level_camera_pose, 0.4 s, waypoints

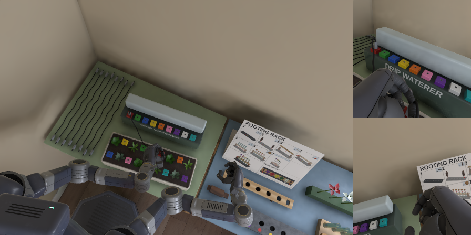R 301 1177 214, -56 63 54, 70 1 72, 11, tips 18 28 107, 17 66 108, 6 44 74, -10 40 66, -21 39 59. L 40 1321 321, 64 70 32, 45 -1 -89, 0, tips 18 -38 106, 19 -52 108, 7 -44 67, -10 -40 59, -21 -40 53. Base. Camera 1477, 8 93 36, 100 -8 0
R575794303444563554570501572011t500500500i500500500m500500500r500500500l500500500 L510830330564570532545499411000t500500500i500500500m500500500r500500500l500500500 B500500500

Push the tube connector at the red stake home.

R575794303444562554570501572012t500499500 L510834330562570536551500414000t502480486i504519485m500499496r500499497l500500499
